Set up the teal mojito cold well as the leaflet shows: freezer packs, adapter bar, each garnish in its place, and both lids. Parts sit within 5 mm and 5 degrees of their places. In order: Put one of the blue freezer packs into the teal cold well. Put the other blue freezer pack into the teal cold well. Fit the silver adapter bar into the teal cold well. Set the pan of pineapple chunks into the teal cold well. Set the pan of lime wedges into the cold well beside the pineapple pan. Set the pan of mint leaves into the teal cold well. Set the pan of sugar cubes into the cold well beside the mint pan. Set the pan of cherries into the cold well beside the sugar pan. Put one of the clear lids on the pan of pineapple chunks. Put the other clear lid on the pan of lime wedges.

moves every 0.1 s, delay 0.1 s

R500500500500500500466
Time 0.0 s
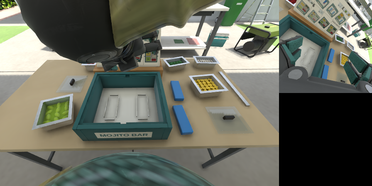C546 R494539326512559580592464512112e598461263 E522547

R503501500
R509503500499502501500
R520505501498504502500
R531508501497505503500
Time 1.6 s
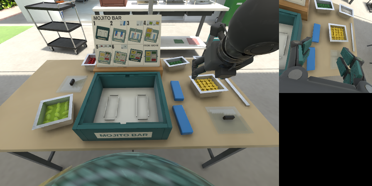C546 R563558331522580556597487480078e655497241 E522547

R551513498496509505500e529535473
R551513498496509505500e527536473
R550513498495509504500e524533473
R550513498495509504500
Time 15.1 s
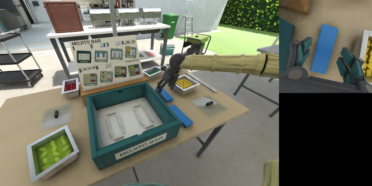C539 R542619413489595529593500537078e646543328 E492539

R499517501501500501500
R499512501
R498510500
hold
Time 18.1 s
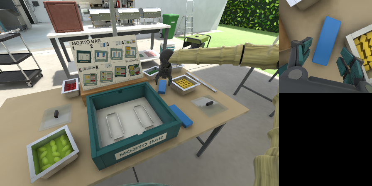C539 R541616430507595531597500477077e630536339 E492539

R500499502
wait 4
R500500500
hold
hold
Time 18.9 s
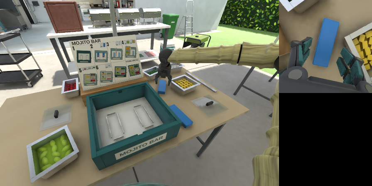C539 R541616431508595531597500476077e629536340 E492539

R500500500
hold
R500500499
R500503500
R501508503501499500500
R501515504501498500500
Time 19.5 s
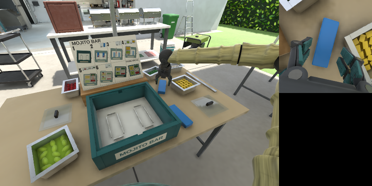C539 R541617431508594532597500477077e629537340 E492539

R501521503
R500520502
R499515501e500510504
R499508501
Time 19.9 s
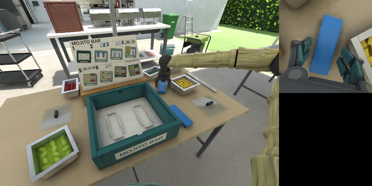C539 R542626432507594532598500478078e629540342 E492539

hold
R500500500
R500499499500500500460
R500499499500500500460
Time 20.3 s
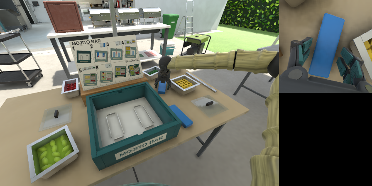C539 R542626432507594532598500478072e629541342 E492539

R500500500500500500460
R500500500500500500460
R499500500500500500490
R499500500500500500490
R499500500500500500490
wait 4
R500494500
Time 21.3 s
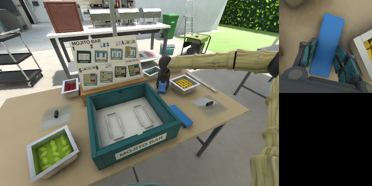C539 R542626433507594532598500478056e629541342 E492539

R500486500
R499472500
R498459498
R496451494500499500500
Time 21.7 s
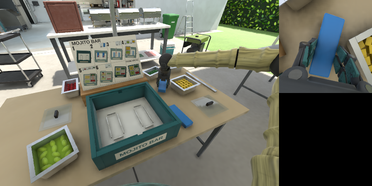C539 R542618432507594532598500478056e629537340 E492539

R493450488500497500500
R487454478500494500500
R482461467500492500500
R479473459500490500500e509491488
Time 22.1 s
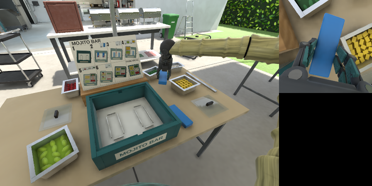C539 R538598425505594533599500484056e632528334 E492539

R476481455500489500500
R475488453499489500500
R474489452499488500500
R475489452499488500500
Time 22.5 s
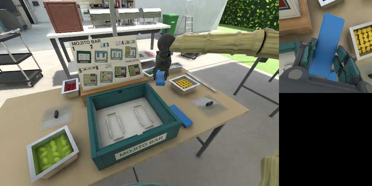C539 R527590402499594533600500503056e635525330 E492539

R475489452499488500500
R475489452499488500500e501494495
R475490452499488500500e499494497
R475491452500489500500e497492498
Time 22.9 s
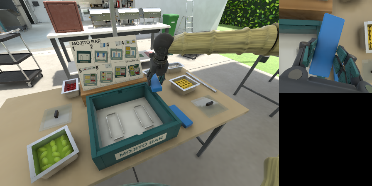C539 R518586384494594532598499519056e635522327 E492539

R475494452499489501500
R476506454499489501500
R478521459499490500500
R484537471499492500500
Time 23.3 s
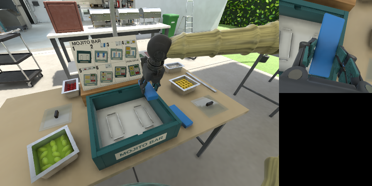C539 R508587364489594531594500534056e632519329 E492539

R491547483
R497548492500498501500e495519515
R499542497e497520514
R500531498e498515510
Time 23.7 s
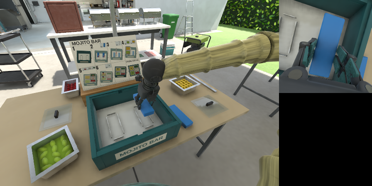C539 R505606357487595530592500540056e629525335 E492539

R500519499500500500500
R500508499
hold
hold
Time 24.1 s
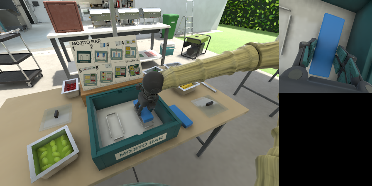C539 R505614357487595530592500540056e628528336 E492539

R501503498502500501500
R502506497503500501500
R503510496504500501500
R502512496504500501500
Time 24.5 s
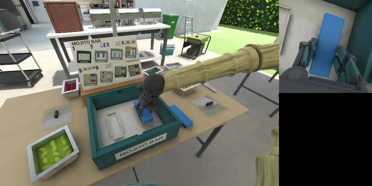C539 R505616357486593533592500540056e629529336 E492539

R501511496
R500506497
R499503498
R499502498
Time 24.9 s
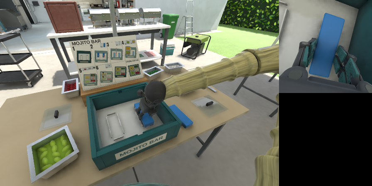C539 R506620355486593535592499540056e629530337 E492539

R500503498
R502504498
R502505498500500501500
R500506500499500500500
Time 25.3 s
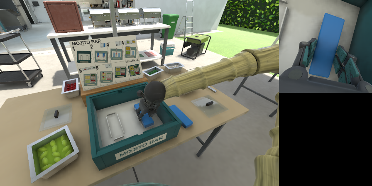C539 R506621355486593534592499540056e629531338 E492539

R500506501
R500505501500500501500
R500504500500500501500
R500505500500500500500
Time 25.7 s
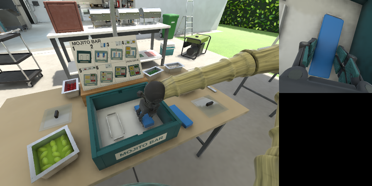C539 R506622355487594532592500540056e628531338 E492539

R500505500500500500500
R500505501499500500500
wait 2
R500500500
R499494500
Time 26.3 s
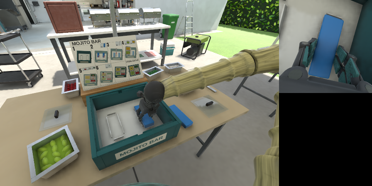C539 R506622355487594532592499540056e628531338 E492539

R499488500
R499485500501500500500
R500490500
hold
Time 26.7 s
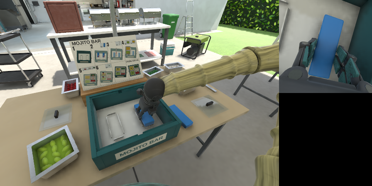C539 R506617355487594532592499540056e629528337 E492539

hold
hold
R499500500502500501500
R500501500504500502500
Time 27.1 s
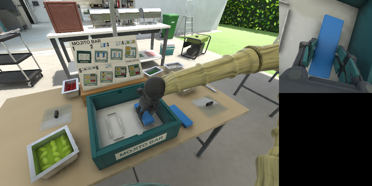C539 R506618355486593533592499540056e629529336 E492539

R501502501506500502500e505507499
R500502502507500503500
R499503501505500502500
R499504499502500501500
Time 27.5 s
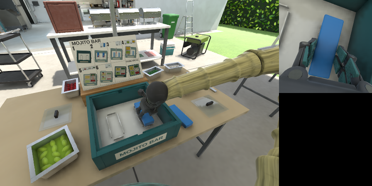C539 R506619356483590540592499540056e631531336 E492539

R499504498
R499504498
R500503497
R501503497
